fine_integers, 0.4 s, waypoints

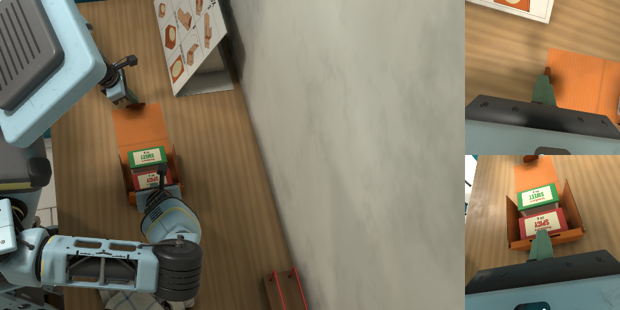R 389 6 847, 4 71 -70, 100 -6 0, 0. L 405 339 812, 47 -4 -88, -8 -100 -1, 0. Base. Camera 246 -793 2281, 22 49 -84, 95 -30 7
38889,577,84697,-18129,-17075,-7640,0,40452,33947,81158,30284,-1284,7652,0,0,0,0

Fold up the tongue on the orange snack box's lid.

38975,424,84045,-18297,-17117,-7533,59,40358,32631,79786,30279,-1306,7612,0,9,7,1
